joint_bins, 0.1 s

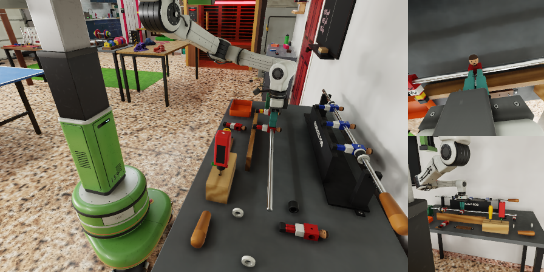R joints -72 66 97 94 -65 -85 -25, 755 143 923, 0 0 -100, 0 -100 0, 8. Torso joints 544. Base. Camera 693 -782 1366, -23 83 -50, 96 26 0

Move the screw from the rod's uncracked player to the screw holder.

128 131 128 129 125 128 127 14 128 128 128 128
